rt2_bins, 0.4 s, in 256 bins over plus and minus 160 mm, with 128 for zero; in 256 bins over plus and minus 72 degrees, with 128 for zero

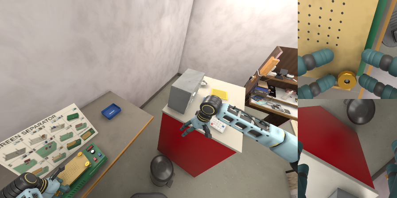R 418 -258 255, 0 0 -100, 0 100 0, 112, tips 19 -66 131, 19 66 131, -19 66 131, -19 -66 131. L 193 441 94, 8 -5 -100, -43 -90 1, 29, tips 19 23 109, 19 -23 109, -19 -23 109, -19 22 109. Base. Head 0 43. Camera 135 -1 776, 73 0 -68, 0 -100 0

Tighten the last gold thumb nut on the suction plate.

0 128 128 128 128 128 128 0 128 128 128 128 128 128 128 128 128 128 128 128 126 140 128 128 128 208 190 128 128 128 128 128 128 128 128 128 128 128 128 128 128 128 128 128
